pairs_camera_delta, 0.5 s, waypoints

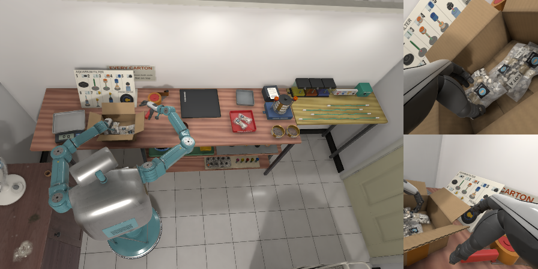R -412 -165 1864, -65 41 64, -53 -85 1, 96, tips 15 -12 123, 21 106 124, 4 106 126. L -665 -42 1875, -10 49 87, 7 87 -48, 56, tips 15 -11 124, 21 -82 125, 4 -82 125. Base. Camera 1734, 10 -49 -87

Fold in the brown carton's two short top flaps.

R: position x=+0 y=+0 z=+0 thumb thumb_x=+0 thumb_y=+0 thumb_z=+1 index index_x=+0 index_y=+0 index_z=+0 middle middle_x=+0 middle_y=+0 middle_z=+0 | L: position x=-4 y=-35 z=-70 rotation rx=+0.5 ry=+2.0 rz=-1.0 grip=-12 thumb thumb_x=+0 thumb_y=-8 thumb_z=+0 index index_x=+0 index_y=+8 index_z=+0 middle middle_x=+0 middle_y=+8 middle_z=+0 | base forward=+0 left=+0 turn_left=+0.0
